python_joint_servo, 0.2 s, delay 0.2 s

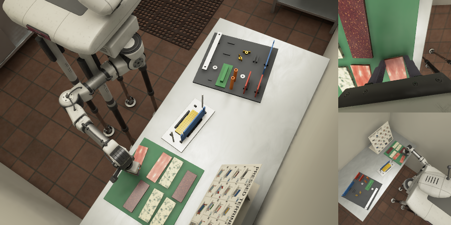R joints 110 92 -88 100 92 -91 -112, 501 -446 29, 1 -1 -100, -98 -21 -1, 50. Torso joints 628. Base. Camera 964 -615 1416, -30 33 -89, 85 53 -9
arm.servo_j([1.920, 1.609, -1.541, 1.751, 1.611, -1.581, -1.951])
arm.gripper.move(0.050)
torso.move(0.628)
base.move(0.000, 0.000, 0.000)

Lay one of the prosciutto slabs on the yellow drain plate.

arm.servo_j([1.950, 1.663, -1.494, 1.862, 1.675, -1.622, -1.865])
arm.gripper.move(0.059)
